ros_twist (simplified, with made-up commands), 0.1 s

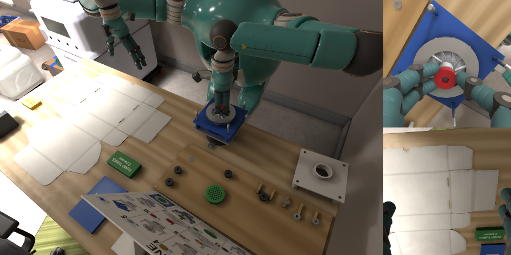R 438 -220 957, 0 0 -100, 0 100 0, 126, tips 0 -75 146, 12 74 147, -12 74 147. L 413 148 884, 0 0 -100, -84 -54 0, 20, tips 0 18 146, 12 -18 147, -12 -19 147. Base. Camera 882 392 1406, -51 -40 -77, -55 83 -7

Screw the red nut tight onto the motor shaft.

right_twist: {linear: {x: 0.000, y: 0.000, z: 0.000}, angular: {x: 0.00, y: 0.00, z: 0.00}}
right_gripper: {position: 0.126}
right_thumb: {thumb_x: 0.000, thumb_y: 0.000, thumb_z: 0.000}
right_index: {index_x: 0.000, index_y: 0.000, index_z: 0.000}
right_middle: {middle_x: 0.000, middle_y: 0.000, middle_z: 0.000}
left_twist: {linear: {x: 0.000, y: 0.000, z: 0.000}, angular: {x: 0.07, y: 0.04, z: -0.31}}
left_gripper: {position: 0.003}
left_thumb: {thumb_x: 0.000, thumb_y: -0.095, thumb_z: -0.037}
left_index: {index_x: 0.000, index_y: 0.075, index_z: -0.027}
left_middle: {middle_x: 0.000, middle_y: 0.067, middle_z: -0.028}
cmd_vel: {linear: {x: 0.000, y: 0.000}, angular: {z: 0.00}}
